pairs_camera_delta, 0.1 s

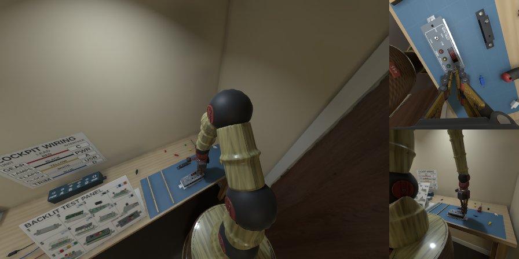R 42 297 914, -1 71 71, -12 -70 70, 8. Base. Camera 1774, 0 -71 -71

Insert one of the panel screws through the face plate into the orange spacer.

position x=+0 y=-2 z=-1 rotation rx=+0.0 ry=+1.6 rz=+1.6 grip=-2 | base forward=+0 left=+0 turn_left=+0.0
